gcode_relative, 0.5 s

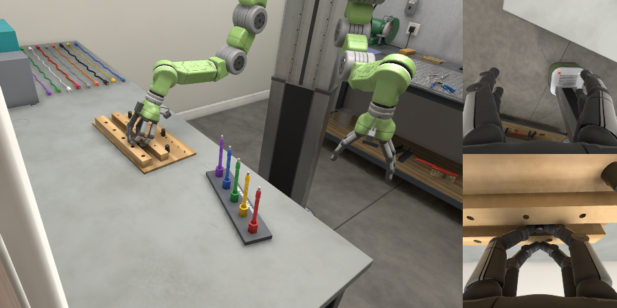R 589 -340 46, 48 -15 -87, 30 95 0, 9, tips 18 -13 146, 18 12 147, -18 5 146, -18 -6 146. L 452 376 178, 0 0 -100, 0 -100 0, 126, tips 18 74 147, 18 -74 147, -18 -74 147, -18 74 147. Base. Camera 1311 424 670, -74 -39 -54, -51 86 8

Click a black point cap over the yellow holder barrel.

T1 G91 G1 X-0.3 Y-0.2 Z10.1 A0.0 B0.0 C0.0 S0.0
T1 M100 (thumb) 0.0 5.0 -2.5
T1 M100 (index) 0.0 -7.1 -4.3
T1 M100 (middle) 0.0 -7.2 -5.1
T1 M100 (ring) 0.0 7.8 -4.1
